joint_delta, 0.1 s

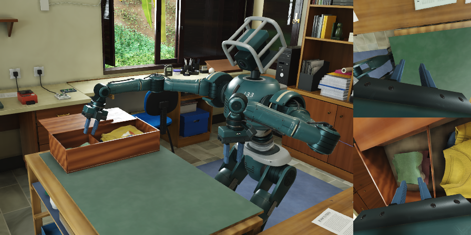R joints 93 44 -95 47 91 -70 -86, 656 -437 142, 33 -3 -94, -94 -1 -33, 30. L joints 92 62 -72 113 -81 108 124, 402 277 227, 0 0 -100, 94 -33 0, 38. Torso joints 345. Base. Camera 1230 1089 764, -55 -77 -32, -82 57 3

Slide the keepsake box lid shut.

R510518506534497498517500 B500500500
